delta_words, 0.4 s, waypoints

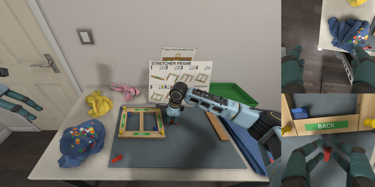R 168 517 350, 0 100 0, 8 0 100, 19, tips 19 -18 131, 19 17 131, -19 18 131, -19 -18 131. L -417 275 206, 0 100 0, 99 0 14, 112, tips 19 66 131, 19 -66 131, -19 -66 131, -19 66 131. Base. Camera 1357, 0 66 75, 100 0 0

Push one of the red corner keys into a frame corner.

R down 1 tipaway 0 close 11t500506500i500495500m500495500r500506500 L right 0
